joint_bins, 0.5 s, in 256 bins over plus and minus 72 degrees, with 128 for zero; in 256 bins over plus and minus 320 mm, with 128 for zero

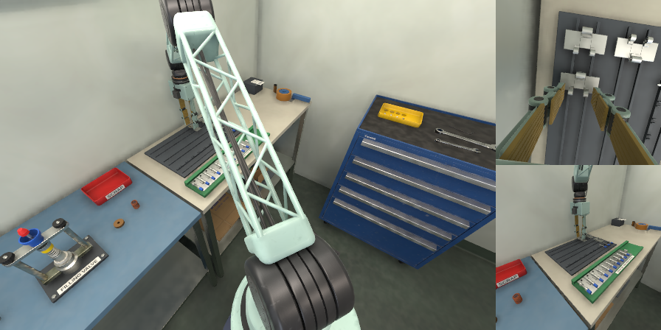R joints 31 59 65 0 57 -121, 888 -507 63, 0 0 -100, -100 -1 0, 55. Torso joints 153. Camera 27 144 726, 42 -58 -70, -81 -58 0

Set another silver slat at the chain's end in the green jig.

128 129 128 128 128 128 3 128
